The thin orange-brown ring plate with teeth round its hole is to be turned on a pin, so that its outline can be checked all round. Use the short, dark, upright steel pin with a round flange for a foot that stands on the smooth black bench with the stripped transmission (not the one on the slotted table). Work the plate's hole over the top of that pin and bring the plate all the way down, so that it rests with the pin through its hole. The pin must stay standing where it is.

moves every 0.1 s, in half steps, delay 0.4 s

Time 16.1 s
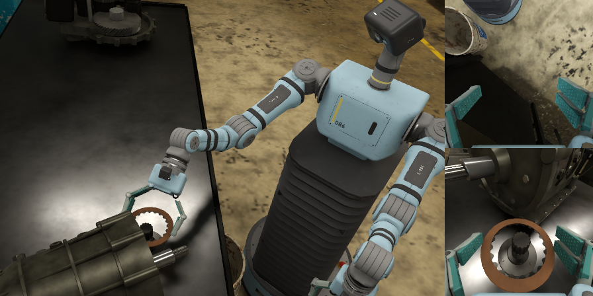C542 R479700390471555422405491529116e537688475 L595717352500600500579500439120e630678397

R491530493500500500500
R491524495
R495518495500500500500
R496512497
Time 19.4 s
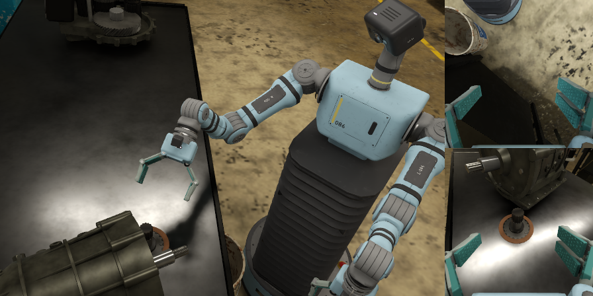C542 R484691412472559424405491529120e532695490 L595717352500600500579500439120e630678397

hold
hold
hold
hold
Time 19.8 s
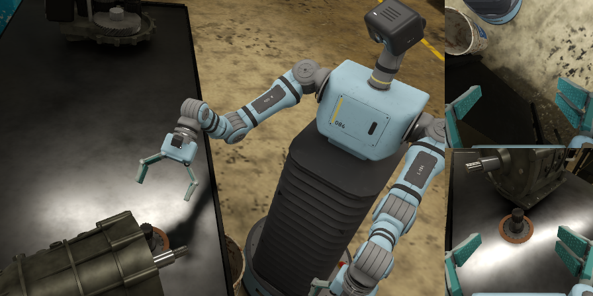C542 R484691412472559424405491529120e532695490 L595717352500600500579500439120e630678397

done
